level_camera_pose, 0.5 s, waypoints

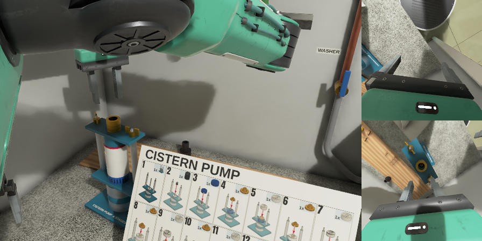R -177 289 685, 3 100 -5, -82 0 -57, 46. L -386 460 440, 0 100 0, -93 0 -36, 110. Base. Camera 1402, 0 46 89, 100 0 0
R456572421503600495418500443046 L404615360500600500407500464110 B500500500

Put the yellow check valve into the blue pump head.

R482587419516598488441500419031
